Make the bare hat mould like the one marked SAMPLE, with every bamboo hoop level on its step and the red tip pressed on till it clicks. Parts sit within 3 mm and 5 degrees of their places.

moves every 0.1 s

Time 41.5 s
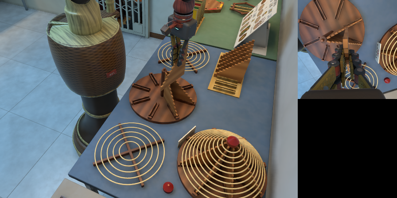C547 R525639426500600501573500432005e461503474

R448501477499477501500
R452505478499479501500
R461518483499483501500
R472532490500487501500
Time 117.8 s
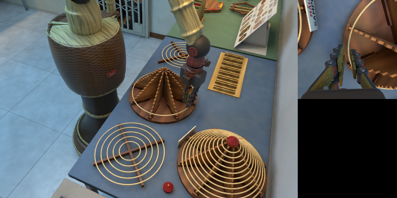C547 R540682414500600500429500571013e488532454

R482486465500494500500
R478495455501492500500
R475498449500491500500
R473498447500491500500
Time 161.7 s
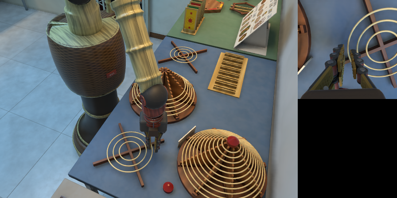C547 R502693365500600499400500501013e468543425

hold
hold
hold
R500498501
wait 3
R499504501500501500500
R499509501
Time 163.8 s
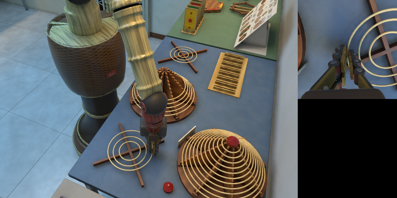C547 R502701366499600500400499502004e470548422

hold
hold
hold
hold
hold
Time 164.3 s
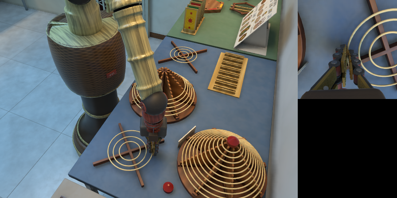C547 R502701366499600500400499502003e470548422

R500488501
R501477503
R503466507
R505461513
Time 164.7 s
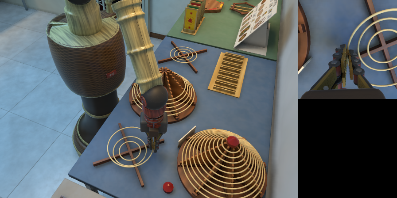C547 R503693367500600499400500502003e469542425

R508455520
R511452525
R512451527
R512451527
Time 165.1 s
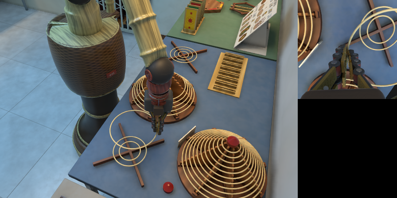C547 R507674376500600498400500502003e467528437

R512452528
R513453529
R515458534
R517464539
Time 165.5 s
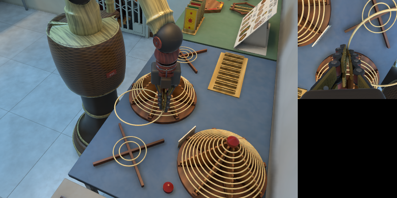C547 R513656388500600498400500502003e464515450

R519474545
R521482548
R522491550
R523496551
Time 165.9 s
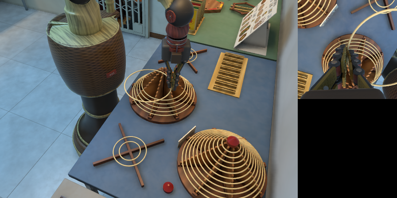C547 R522648407499600498400499502003e464509463

R523499551
R522500551
R521499550
R520500547
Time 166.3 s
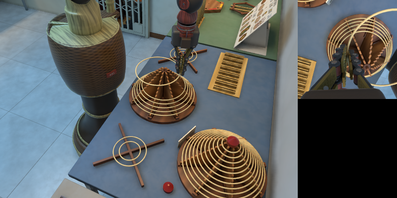C547 R531648428499600498400499502003e467507472

R516503537
R511509526
R506522516
R504534510
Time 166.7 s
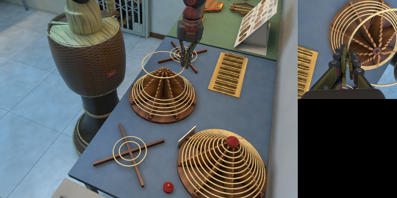C547 R537652440499600499400499502003e472509476

R503541508e528520490
R503541508e527522490
R501535507e522520492
R499526506e516517494
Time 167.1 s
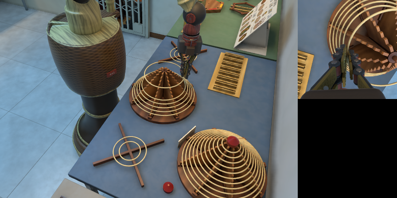C547 R539670443499600500400499502003e482517473

R499512503e510510496
Re506505498
hold
hold
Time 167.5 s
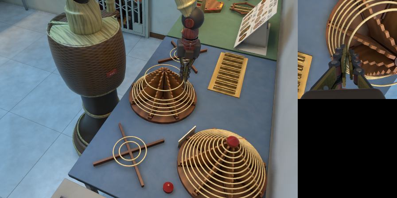C547 R539673444500600499400500502003e483518472

hold
hold
R498498500
hold
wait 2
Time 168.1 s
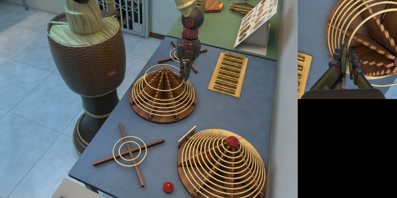C547 R539673444500600499400500502003e483518472

R498503499500496500500
R497507499500493500500
R497510499500495500500
R499509499500498500500
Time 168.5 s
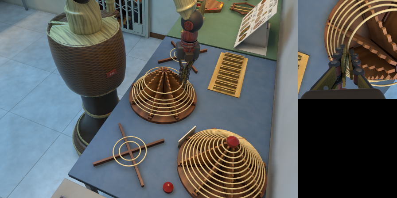C547 R538676444499600500400499496003e485520471

R499508500
R499507500
R499504500
hold
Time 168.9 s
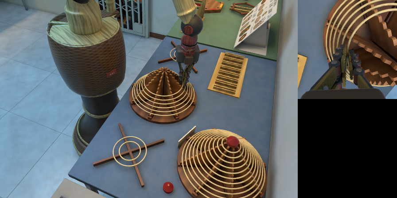C547 R538680443499600500400499495003e487523470

hold
hold
R498498500500500500510
R498499500500500500507
hold
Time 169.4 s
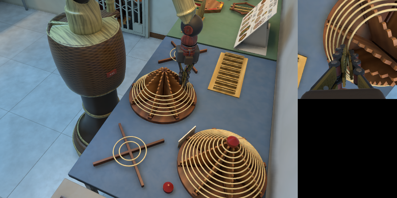C547 R538680443499600500400499495003e487523470

hold
hold
hold
hold
hold
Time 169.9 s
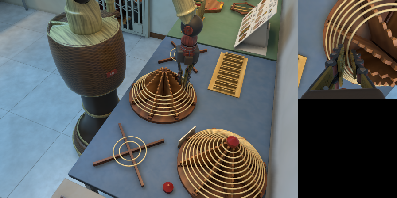C547 R538680443499600500400499495013e487523470

R499486501
R499473501
R500460501
R500456504
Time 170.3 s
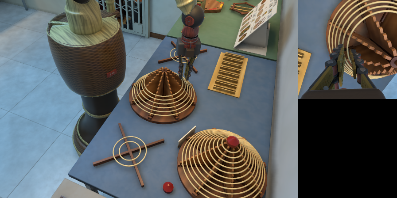C547 R538668444499600499400499495013e482517473

R504465513500502500500
R508479523500504500500
R513491537500506501500
R518496547501508500500
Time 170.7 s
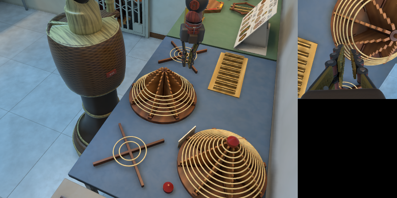C547 R543661455499600499400499502013e479512480

R520499553501509500500
R520499554501510500500
R520498555500510499500
R520498555501510499500
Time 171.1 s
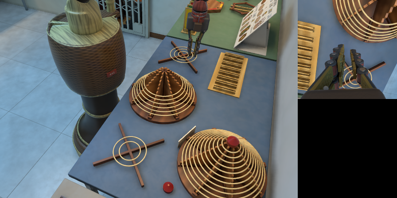C547 R552661478500600498401500516013e483513490

R520501554501510499500
R520506553501509500500
R520515551501509499500
R518525547501508499500
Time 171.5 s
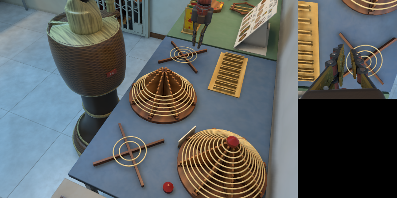C547 R561665499499600499404500529013e489516500

R515535541501507499500
R513542535501506499500
R511547530501506499500
R510546526501505499500
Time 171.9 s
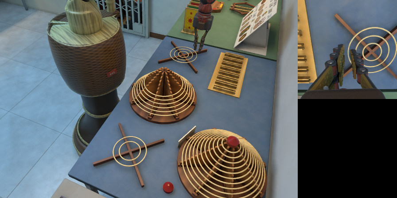C547 R567683514499600499407500537013e501529509

R507537521501504499500
R504525515501503499500
R501512507
hold
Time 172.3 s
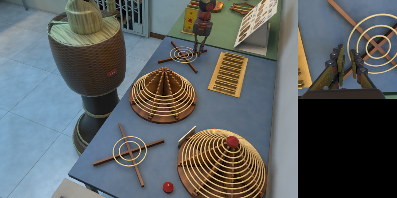C547 R569693519499600499408500540013e507538513

R499499499
hold
R499500500
R499504501500500499500
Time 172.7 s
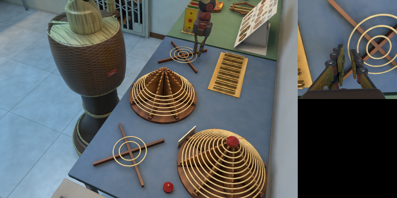C547 R569693519500600500408500540013e508538512

R499509500
R499511500
R499510500
R498510500
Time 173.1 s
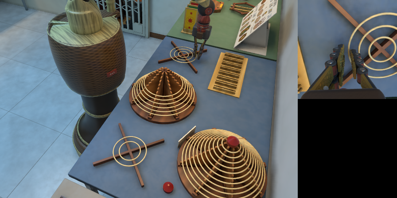C547 R569699519500600500408500540013e509541513

R498509500
R499504500
hold
hold
R499498500500500500487
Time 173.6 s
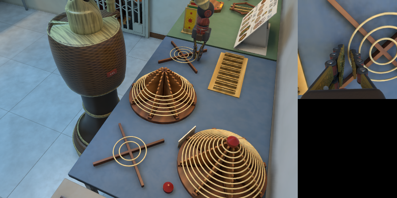C547 R569701519500600500408500540013e511543513

R499498500
hold
hold
hold
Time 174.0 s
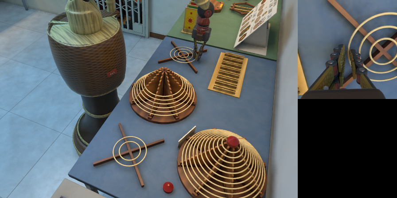C547 R569701519500600500408500540009e511543513

hold
hold
hold
hold
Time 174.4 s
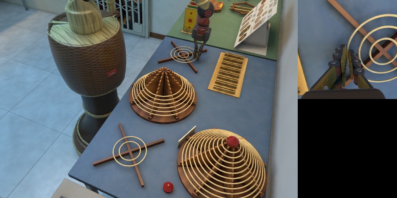C547 R569701519500600500408500540004e511543513

hold
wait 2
R498488499
R497476497
R496464493500499499500
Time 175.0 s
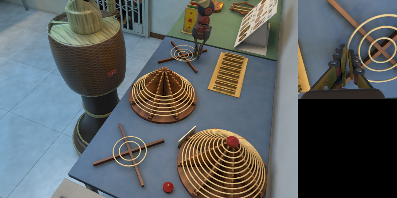C547 R569697518501600500408501540004e509540512

R492459487500498500500
R490454480500496501500
R488451475500496501500
R486450473500496501500
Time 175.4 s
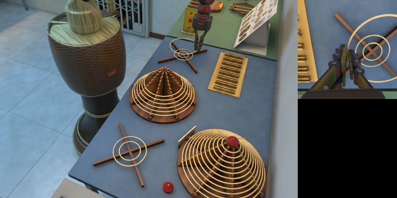C547 R565679511501600500407501536004e499527507

R486449473499496501500
R486449473499495501500
R486450471499495501500
R484454467500495501500
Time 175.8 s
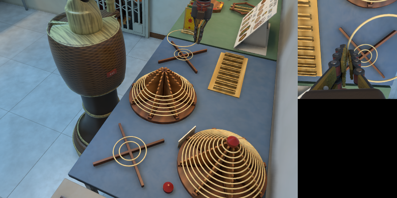C547 R560658500501600500405501530004e486513501

R482460462500494501500
R479470456499493501500
R477479451499492501500
R476489448499492501500
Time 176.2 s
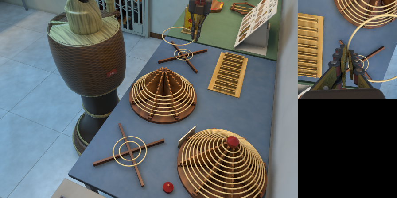C547 R552646482501600500402501521004e474506494

R476494447499492501500
R475499447499491501500
R475499448499491501500
R477502453498492501500
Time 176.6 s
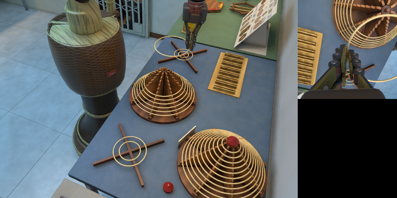C547 R543645461500600500400500509004e469504486

R480507460498494500500
R486521471499496500500
R490535479499497501500
R493544486
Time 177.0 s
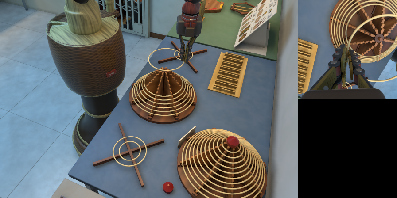C547 R537653448500600500400500502004e471508479

R495544490
R495536493
R495527495
R496514497
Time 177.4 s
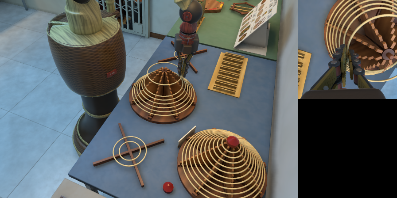C547 R536668444499600499400499502004e479515474

R498504499
R499499500
hold
R499500500
